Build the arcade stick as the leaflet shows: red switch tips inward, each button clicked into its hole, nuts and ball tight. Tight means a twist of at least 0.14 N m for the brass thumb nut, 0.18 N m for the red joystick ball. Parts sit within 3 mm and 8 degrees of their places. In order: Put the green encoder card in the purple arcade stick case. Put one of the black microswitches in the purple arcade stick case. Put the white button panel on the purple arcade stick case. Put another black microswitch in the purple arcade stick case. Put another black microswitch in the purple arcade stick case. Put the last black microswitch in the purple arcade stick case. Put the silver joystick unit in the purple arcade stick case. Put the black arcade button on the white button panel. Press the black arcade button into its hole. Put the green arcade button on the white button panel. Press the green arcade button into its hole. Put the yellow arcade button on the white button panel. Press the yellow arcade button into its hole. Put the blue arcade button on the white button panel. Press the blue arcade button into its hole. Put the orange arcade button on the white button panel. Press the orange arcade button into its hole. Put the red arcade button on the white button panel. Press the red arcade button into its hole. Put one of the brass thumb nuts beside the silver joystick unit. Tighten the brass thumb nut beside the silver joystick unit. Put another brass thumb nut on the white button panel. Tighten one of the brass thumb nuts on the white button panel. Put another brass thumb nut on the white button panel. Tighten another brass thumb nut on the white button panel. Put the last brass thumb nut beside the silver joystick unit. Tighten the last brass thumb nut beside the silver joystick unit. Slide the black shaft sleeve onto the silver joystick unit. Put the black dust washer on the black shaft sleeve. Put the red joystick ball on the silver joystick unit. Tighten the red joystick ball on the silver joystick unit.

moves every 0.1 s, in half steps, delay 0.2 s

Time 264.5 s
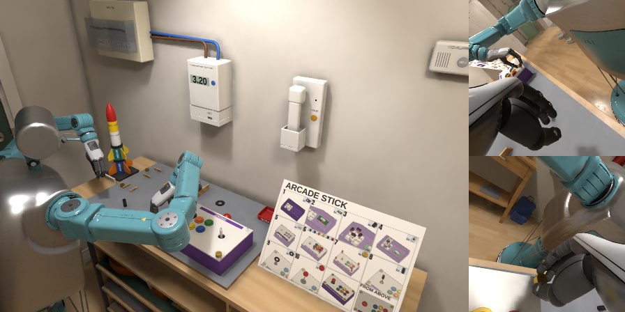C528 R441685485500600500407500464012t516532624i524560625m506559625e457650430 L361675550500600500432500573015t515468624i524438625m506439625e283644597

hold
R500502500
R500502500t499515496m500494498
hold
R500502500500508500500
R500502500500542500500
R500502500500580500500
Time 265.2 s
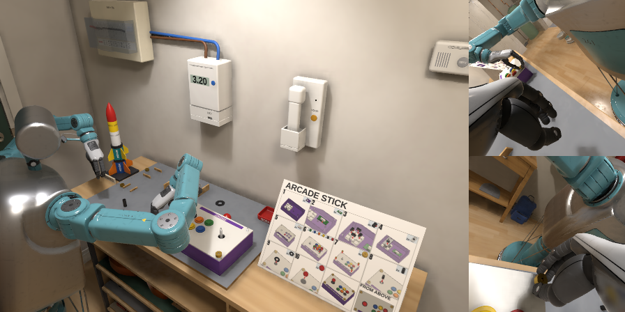C528 R441687485500600500406500465012t515532624i523560625m506559625e457651429 L361675550500600500432500573015t515468624i524438625m506439625e283644597

R500502500500600500500
R500502500500606500500
R500502500500606500500
R500502500500604500500t502515496
R500502500500604500500e443508422
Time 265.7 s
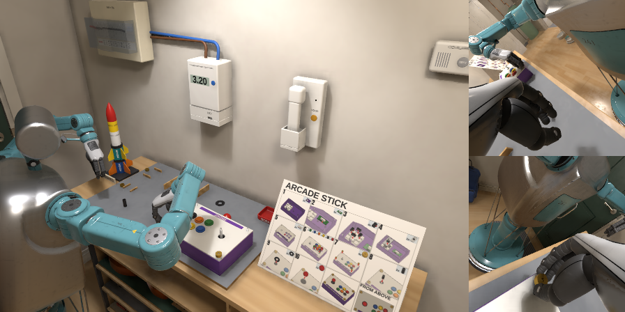C528 R441687485500600500408500540012t514532624i524559625m506560625e449652409 L361675550500600500432500573015t515468624i524438625m506439625e283644597

R500504500500606500500
R500504500502606501500e442512439
R500502500502598501500t502511497i499496499m500494498
R500502500502562501500t501504499i500499499m500498499
Rt500499500i500501500m500501500
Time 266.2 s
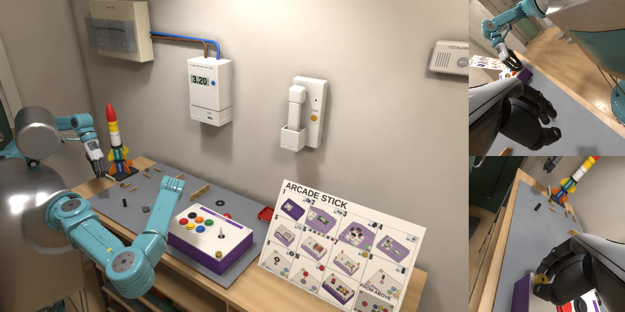C528 R441687485500600499480501598012t514532624i524559625m506560625e435654393 L361675550500600500432500573015t515468624i524438625m506439625e283644597

Rt500499500i500501500m500501500
Rt500498500i500502500m500502500
Rt500498500i500503500m500502500
Rt500496500i500505500m500506500
Rt501497500
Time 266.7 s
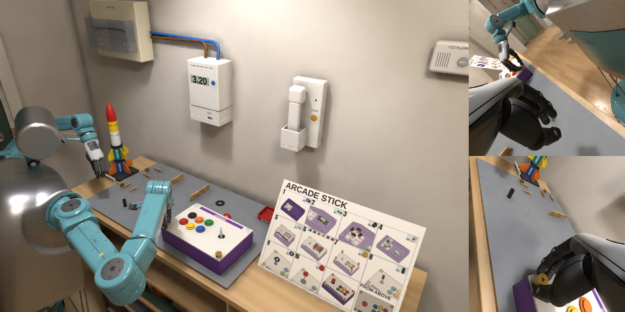C528 R441687485500600500498500600017t514529624i524562625m506562626e434654392 L361675550500600500432500573015t515468624i524438625m506439625e283644597

Rt501499500m500503500
hold
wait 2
R500498500
R500496500
hold
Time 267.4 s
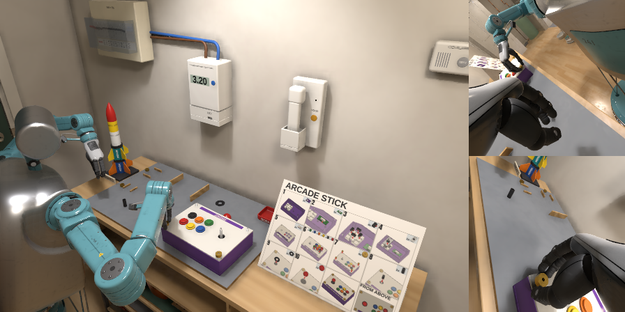C528 R441687485500600500498500600024t515527624i524566625m506567626e434654392 L361675550500600500432500573015t515468624i524438625m506439625e283644597

R502500501500492500500
R500500500500456500500
R500500500500416500500
R500500500500396500500
R500502500500390500500
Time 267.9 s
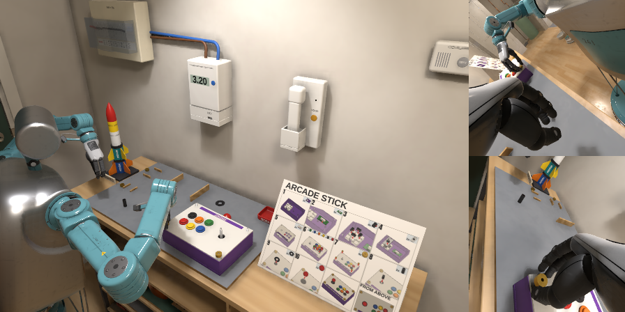C528 R441687485500600500467500594024t515527624i524566625m506567626e437654395 L361675550500600500432500573015t515468624i524438625m506439625e283644597

R500500500500390500500
R502500501500390500500
R501500503500390500500
R499500502500392500500e545488590
R500502500499392497500
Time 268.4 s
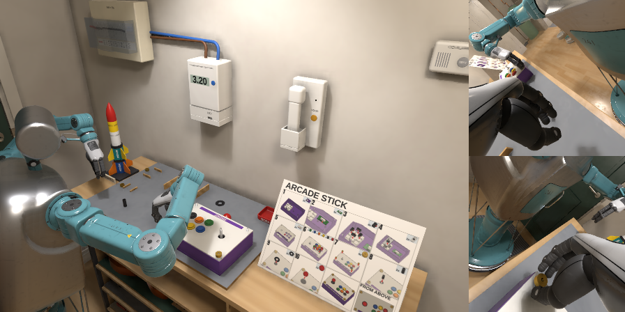C528 R441687485499600501401499512024t515527624i524566625m506567626e452652416 L361675550500600500432500573015t515468624i524438625m506439625e284644597

R501500498499394497500t501504500i500498501m500496500
R500500500498408499500t501506500i500496501m500494500
R500500500498422499500i500495500m500494500e510466552
R500500500501430498500t500503499i500498499m500499499e501438538
R500498500501420498500t500507498i500498499m500498499e494422538 Le500502500
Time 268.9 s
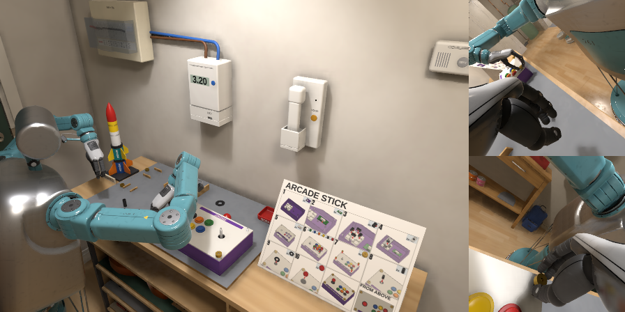C528 R441687485499600500422499437016t515531625i524563626m506562626e459648435 L362675550500600500432500573015t515468624i524438625m506439625e284644597

R500500500500406500500t500508497i499498499m500498498e489420540
R500500500500430500500t500510497i499496499m500496498
Rt500510497i499495498m500495498
R499500497500530500500e498498492
R498500499500578500500t499508498i500497499m500497499
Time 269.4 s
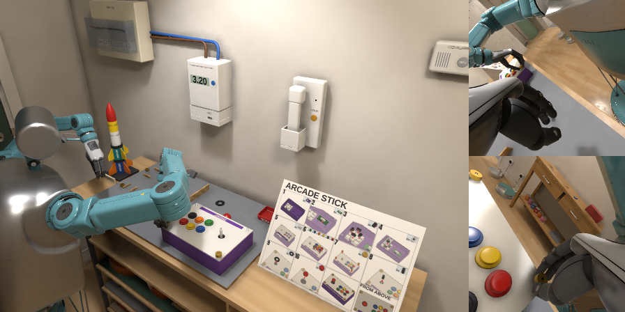C528 R441687485500600500471500404014t516533624i523562625m507561625e457634442 L361675550500600500432500573015t515468624i524438625m506439625e284644597

R500500500500604500500t500510497i500497499m499496498
R500500500500610500500t501512496i499496499e494524439
R498500499500610500500t501513496m500495498
R498500499500608500500i499495499m500495498
R498500499499608502500t501511497i499496499
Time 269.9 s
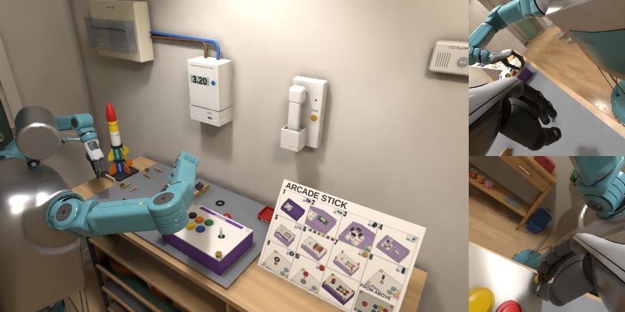C528 R441687485501600500408501462013t515533624i524561625m506561624e456639429 L362675550500600500432500573015t515468624i524438625m506439625e284644597

R498498499500608500500t501512496i499495498
R497500501500608500500
R499500502500610500500
R499500502500610500500t502514496m500495498
R499500502500608500500e450564442
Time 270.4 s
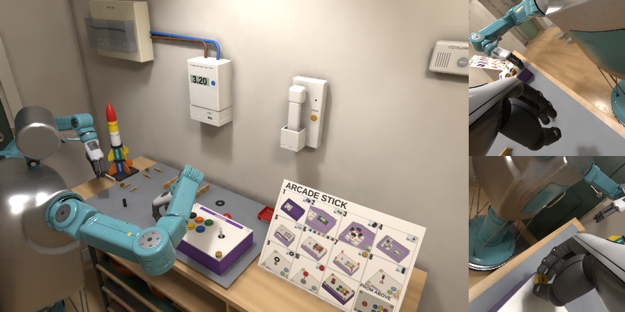C528 R441687485500600499419501558013t515532624i523560624m506561624e447654407 L361675550500600500432500573015t515468624i524438625m506439625e284644597

R499500502502608501500
R499500502502606501500t502512497m500495499
R500498500500574500500t501505499i500498500m500498500
R502500501500526500500t500500499i500501500m500501500e493510496
R501500503500468500500t500499500i500501500m500501499
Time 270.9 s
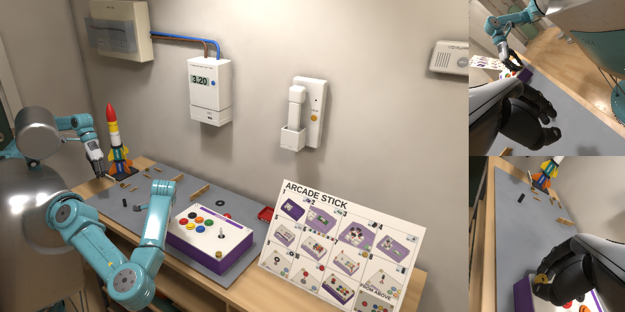C528 R441687485500600500497500600014t515532624i524561625m506561625e436666395 L361675550500600500432500573015t515468624i524438625m506439625e284644597

R500500500500420500500t500499500i500502500m500502500
R500502500500398500500t500499500i500503500m500503500
R502500501500392500500
R500500500500390500500i500501500
R500500500500390500500t500499500i500499500m500501500
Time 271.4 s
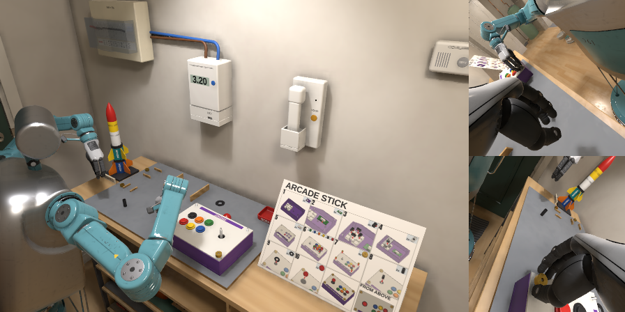C528 R441687485500600500436500576019t515529624i524564624m506564625e444658403 L361675550500600500432500573015t515468624i524438625m506439625e284644597

R500500500500390500500i500500501m500501500
R500500500500392500500t500498500i500501500m500502500e539438585 Le500498500
R499500502500392500500i500502500
R502498501501392498500t500501500i500499500m500500501
R500502500500392500500t500504501i500497501m500496501e516462581
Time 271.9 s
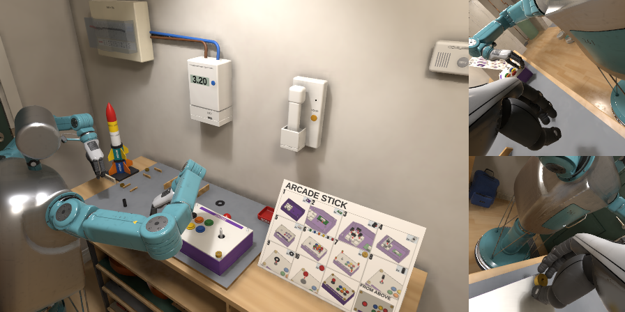C528 R441687485500600500401500486022t515528624i524564625m506566625e455643423 L361675550500600500432500573015t515468624i524438625m506439625e284644597

R500500500500392500500t500504500
R500500500501392498500t500502500i500499500m500498500
R499500502501394498500t500504499i500498499m500498499e501472551
R499500502500428500500t501509497i500497498m500497498
Rt501513496i499495498m500495497
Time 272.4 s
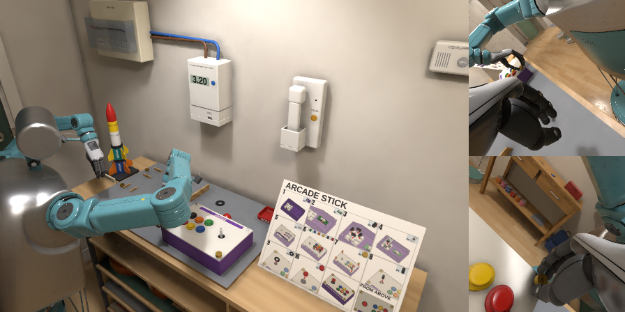C528 R441687485500600500459500409016t515531624i524562625m506563625e457635441 L361675550500600500432500573015t515468624i524438625m506439625e284644597

R501500498500530500500t501514496i499493498m500494498
R499500497500578500500e498510467
R499500497500604500500t501513496
R498500499500610500500
R500500500500610500500t502513496i499495499e487528426
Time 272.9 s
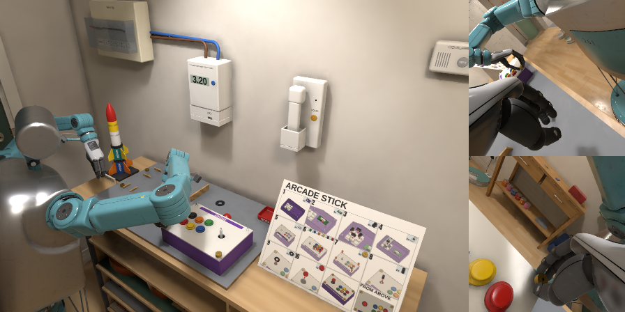C528 R441687485500600500431500428013t515532624i524560625m507561625e457636436 L361675550500600500432500573015t515468624i524438625m506439625e283644597

R500500500500610500500t502512496i499496499m499496498
R499500502500610500500t502511497
R498500499500608500500
R498500499500608500500t502510497m500497499
R500500500502610501500
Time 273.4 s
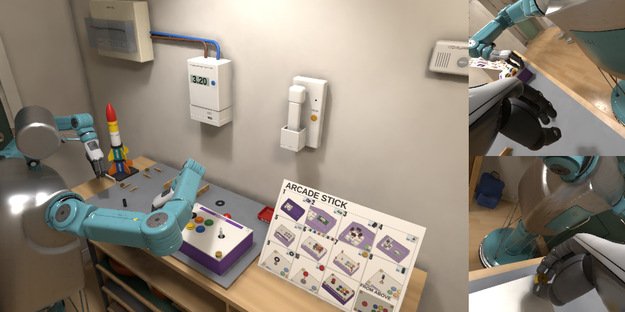C528 R441687485501600500405501531013t515532624i524560625m506561624e452647416 L362675550500600500432500573015t515468624i524438625m506439625e283644597

R500500500502610501500
R499500502500608500500
R499500502499608502500e454556455
R499500502501606503500t501509498i499496499
R499500502502574501500t500504499i500499499m500499499
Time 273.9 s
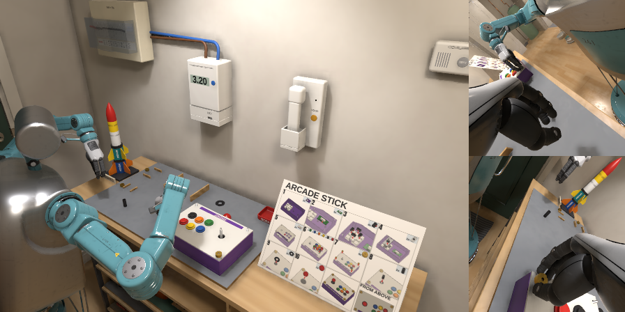C528 R441687485500600499466501594013t515532624i524561625m506561625e439664398 L361675550500600500432500573015t515468624i524438625m506439625e283644597

Rt500500499i500501500m500501500
Rt500499500i500502500m500501500
Rt501499500i500502500m500502500
R500500500t501499500i500503500m500503500
Rt501498500i500503500m500503500
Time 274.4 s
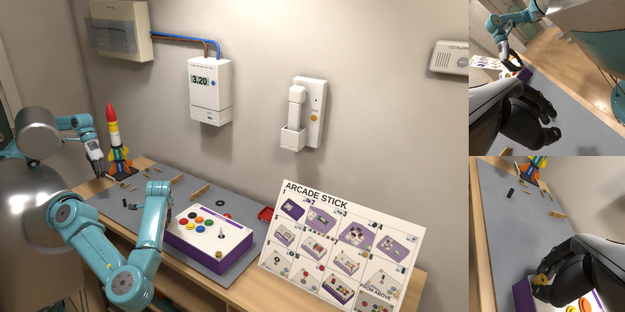C528 R441687485500600500498500600018t515529624i524562625m506563624e436667396 L361675550500600500432500573015t515468624i524438625m506439625e284644597

R500500500500498500500
R500500500500464500500
R500500500500420500500i500501500m500501500
R500500500500398500500t500499500i500502500
R500500500500392500500m500502500
R500500500500390500500i500501501m500501501
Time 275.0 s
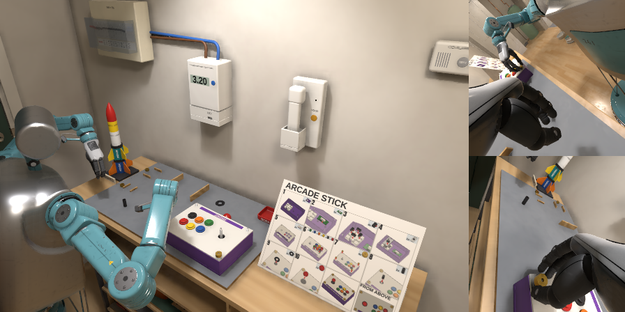C528 R441687485500600500461500592022t515528624i524565625m506565625e441661400 L361675550500600500432500573015t515468624i524438625m506439625e284644597

R502500501500390500500
R502500501500392500500e547438580
R500500500500392500500e537438584 Le498494499
R500500500500392500500
R502500501501392498500t500501501i500497500m500498500
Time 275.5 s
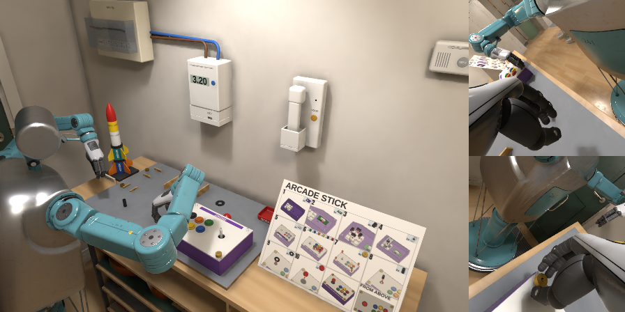C528 R441687485499600500401499516024t515527624i524567626m506567625e453645419 L362675550500600500432500573015t515468624i524438625m506439625e283643596

R499500502501392498500t500504501i500494500m500495500e515460578
R500500500500392500500t500505500m500495500
R500500500500392500500t500503499i500498499m500499499
R500502500500394500500t500507498i499496499m500497499e501474551
R500500500500426500500t500511497i499495498m500495498
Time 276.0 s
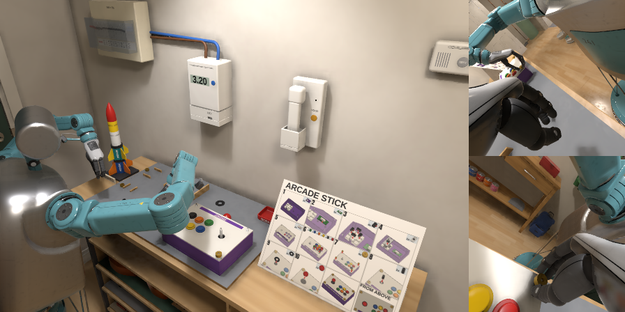C528 R441687485500600500434500425016t515530625i524562626m506562626e457637439 L361675550500600500432500573015t515468624i524438625m506439625e283643597

R498498499500472500500t501513496i499493498m500494498
R498500499500530500500t500514496i499493498m500494498e499500490
R500500500500580500500t500512496i499494498
R500500500500606500500m499496498
R498500499500610500500t501510497i499495499e493520440
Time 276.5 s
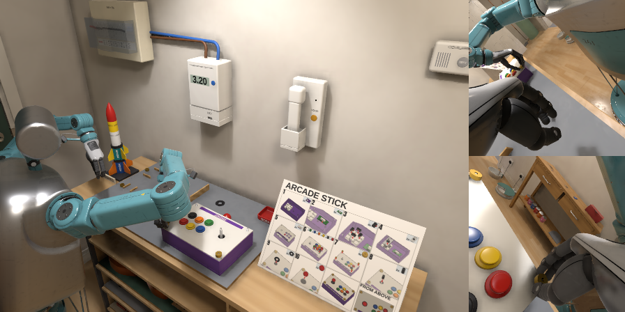C528 R441687485500600500455500411013t515532624i524560625m507561625e457635439 L362675550500600500432500573015t515468624i524438625m506439625e283643597

R498500499500608500500i499496499
R499498502500608500500
R499500502500610500500t501510498
R499500502500610500500t501509498m500497499
R500500500500608500500
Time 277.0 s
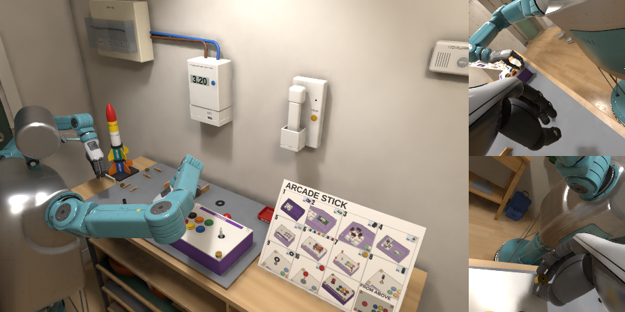C528 R441687485500600500400500491013t515532624i524560625m506561624e454644420 L362675550500600500432500573015t515468624i524438625m506439625e283643596

R500500500500608500500t501508498
R499500502500610500500i500497499
R499500502500610500500t500507498m500498499e449566441
R500500500500608500500 Le503508502
R500500500502606501500t500506498
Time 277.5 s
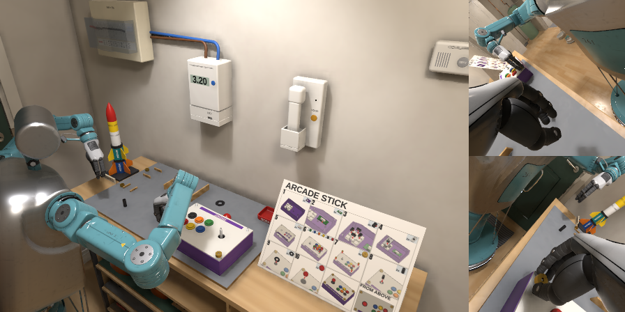C528 R441687485500600500440501580013t515532624i524560625m506561625e442661400 L361675550500600500432500573015t515468624i524438625m506439625e283643596

R501500503502572501500t500502500i500499500m500499500
Rt501500500i500501500m499500500
R502500501499470502500t501499500i500502500m500501500
R500500500499420502500t501499500i500503500m500502500
R500500500500396500500t500498500i500503500m500503500
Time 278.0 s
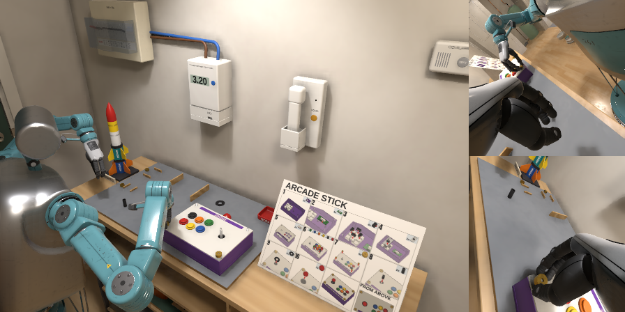C528 R441687485500600500494500600015t515530625i524560625m505561625e437666396 L361675550500600500432500573015t515468624i524438625m506439625e284644597

R500502500500390500500t500497500i500504500m500504500
R500500500500390500500m500502500
R500500500500392500500i500503500m501502500
R500500500500392500500e547438580
R500500500500390500500
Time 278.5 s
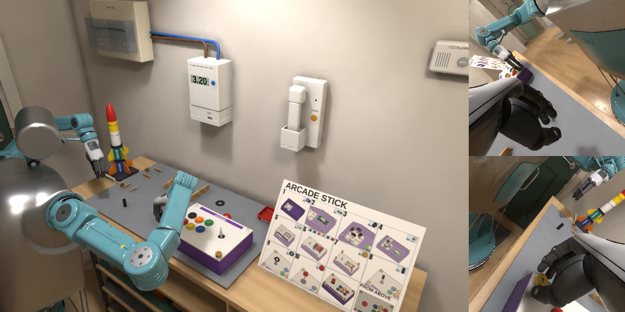C528 R441687485500600500411500545023t515527625i524566625m506565625e449652410 L361675550500600500432500573015t515468624i524438625m506439625e284644597

R500500500500390500500m500501501e531442587 Le497500501
R501502503500392500500t500503500i499499500m500500501
R501500503501392498500t500506500i499495500m500496500
R500500500500392500500m500495500e510470570
R500500500500392500500i500495500m500495500
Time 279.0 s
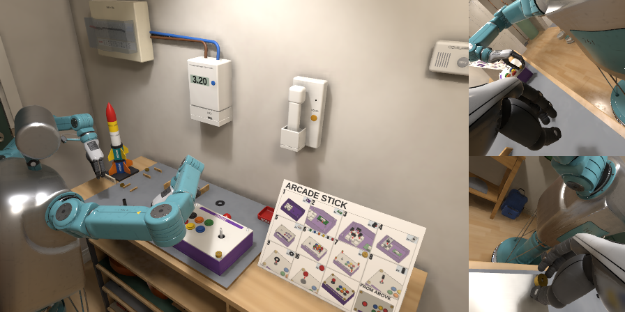C528 R441687485500600500415500447021t516529625i524565625m506565625e457639432 L361675550500600500432500573015t515468624i524438625m506439625e283644597

R500498500500394500500t500503499i500500499m500500499e500470548
R498498499500428500500t500508497i500499499m500499498
Rt500511497i499497499m500497498
R500502500500530500500t500513496i499496499m500496499
R498500499500580500500t500514496i499495499m500495499e498510467
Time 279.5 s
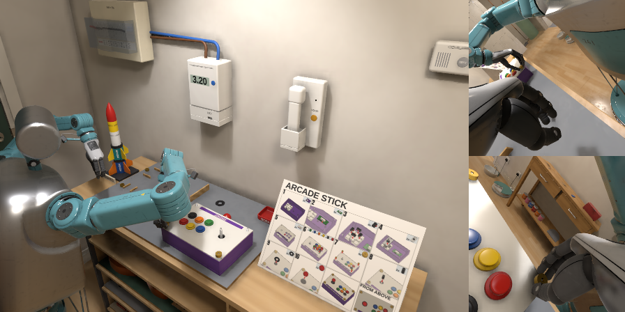C528 R441687485500600500471500404014t516532624i523562625m506562624e457634443 L361675550500600500432500573015t515468624i524438625m506439625e283644597

R499500497500606500500t500515495i499494498m499494498
R498500499500610500500
R498500499500612500500t501514496i500496499e489532427
R498500499500612500500t501513496m500496498
R497500501502610501500
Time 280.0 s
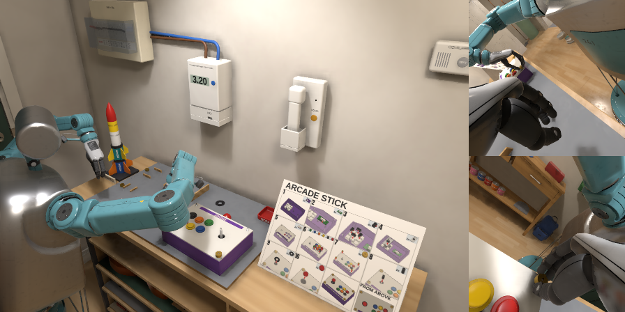C528 R441687485500600500413500451013t515533624i523561624m506561624e456639429 L362675550500600500432500573015t515468624i524438625m506439625e283644597

R497500501502610501500t501512496m500496499
R499500502500610500500i499497499
R499500502500610500500t501511497
R499500502500610500500
R499500502502610501500m500497499e446566437
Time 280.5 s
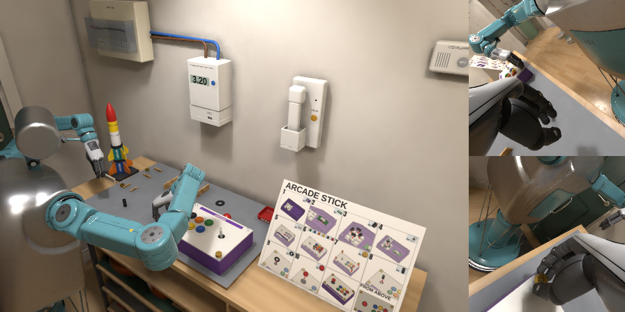C528 R441687485500600499413501549013t515533624i524561625m506561624e447654407 L361675550500600500432500573015t515468624i524438625m506439625e283644597

R499502502502610501500t501511497
R499502502500606500500t501509497i500498499m500498499e460544466
R501500503500572500500t501504499i500499500m500499500
R501500503502530501500t500499500i500501500m499500500
Ri500502500m500501500
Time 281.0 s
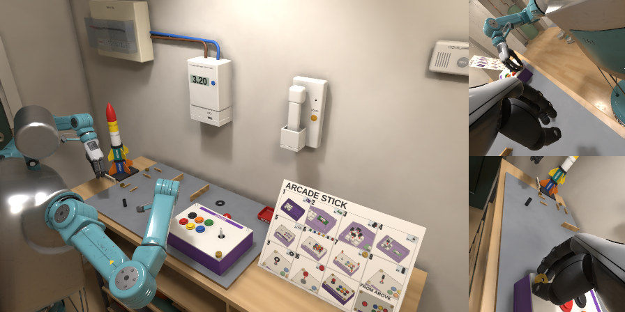C528 R441687485500600500495500600014t516531624i524561624m506561624e437667396 L361675550500600500432500573015t515468624i524438625m506439625e283644597

Rt500499500i500503500m500502500
Rt500499500i500503500m500503500
Rt500498499i500503500m500503500
R500500500498496499500i500501500
R501500498498464499500
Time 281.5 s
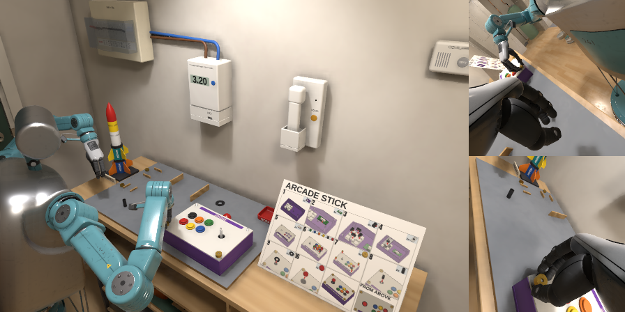C528 R441687485500600500498500600019t515529625i524564624m506563625e436667396 L361675550500600500432500573015t515468624i524438625m506439625e283644597

R501500498500422500500t500499500m500501500
R500500500500398500500i500501501m500502501
R500500500500392500500i500502501
R500500500500390500500
R500500500500390500500m501501500
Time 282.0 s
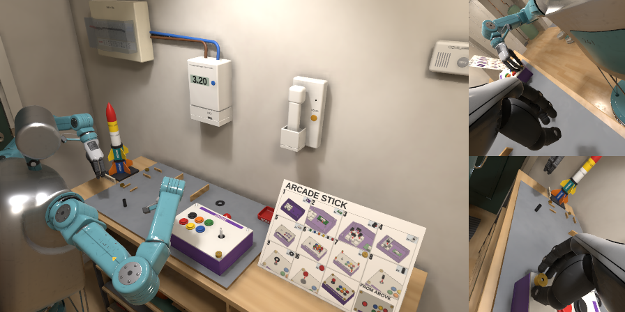C528 R441687485500600500443500583023t515527624i524565625m506566625e444658403 L361675550500600500432500573015t515468624i524438625m506439625e283644597

R501500503500390500500
R501500503500392500500e539438585 Le500500500
R500500500500392500500
R501500498500392500500i500498500m500498500
R500502500500392500500t500504501i500495500m500495500e516462581
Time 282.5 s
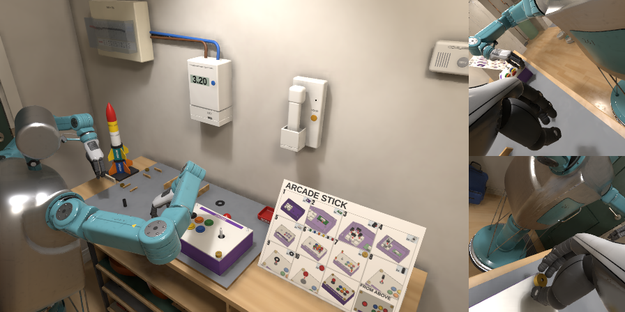C528 R441687485500600500400500496024t515527624i524566625m507567625e455643423 L361675550500600500432500573015t515468624i524438625m506439625e283644597

R501500503501392498500i500495500
R499498502501392498500t500504500i500496500m500495500
R500500500500394500500m500499499e502476549
R500500500499428502500t500506498i500497499m500498499e498474529
Rt501510497i499495498m499496498
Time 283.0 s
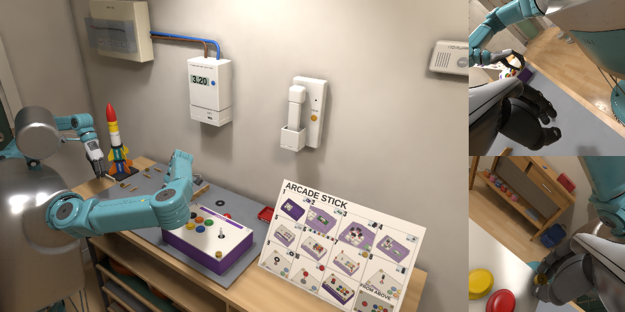C528 R441687485500600500451500413016t515530625i524562626m507562625e457635441 L361675550500600500432500573015t515468624i524438625m506439625e284644597

R500500500500530500500t500510497
R500500500501578498500t500507498
R500500500500604500500t500507498m500497499e497518450
R498500499500610500500t501508498m500496499
R500500500500610500500t501510498i499495499
